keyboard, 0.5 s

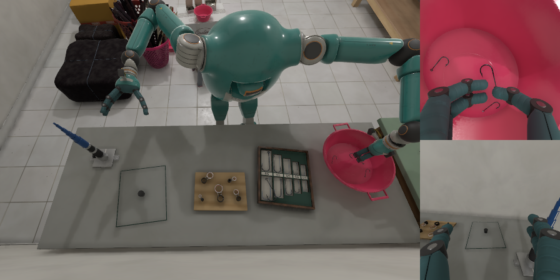R -323 581 404, 4 14 -99, -99 -12 -6, 126, tips 0 -75 146, 12 74 147, -12 74 147. L 667 792 295, -2 100 -1, 96 3 26, 6, tips 0 12 130, 12 -11 131, -12 -11 131. Base. Camera 1567, -1 90 44, 100 1 0

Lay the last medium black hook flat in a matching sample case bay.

L> d4 f23 w6 q13
